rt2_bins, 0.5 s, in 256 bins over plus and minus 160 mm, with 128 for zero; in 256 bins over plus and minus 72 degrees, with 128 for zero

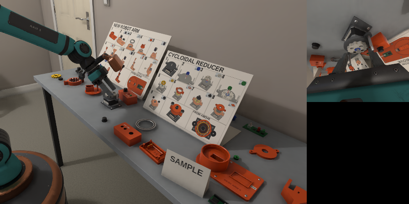R 471 -328 77, 24 -56 -79, 92 39 0, 61. Camera -304 -900 508, 81 36 -45, 43 -90 5

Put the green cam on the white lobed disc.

0 112 48 165 128 129 132 177
